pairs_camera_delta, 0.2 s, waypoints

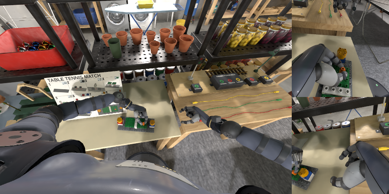R 210 111 605, -74 34 57, 6 -82 56, 32, tips 16 14 124, 15 79 125, 7 44 74, -10 40 66, -21 39 60. L -17 162 664, 24 95 19, -95 27 -18, 2, tips 17 -35 124, 16 -59 125, 7 -45 63, -10 -43 56, -22 -42 51. Camera 1455, 0 -56 -83

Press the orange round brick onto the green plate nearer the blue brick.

R: position x=+0 y=+0 z=+0 rotation rx=-0.2 ry=+0.5 rz=-0.6 thumb thumb_x=+0 thumb_y=+0 thumb_z=+0 index index_x=+0 index_y=+1 index_z=+0 middle middle_x=+0 middle_y=+0 middle_z=-1 ring ring_x=+0 ring_y=+0 ring_z=+0 little little_x=+0 little_y=+0 little_z=+0 | L: position x=+0 y=+0 z=+2 grip=-2 thumb thumb_x=+3 thumb_y=-24 thumb_z=-10 index index_x=+4 index_y=+23 index_z=-10 middle middle_x=+0 middle_y=+1 middle_z=+0 ring ring_x=+0 ring_y=+0 ring_z=+0 little little_x=+0 little_y=+0 little_z=+0
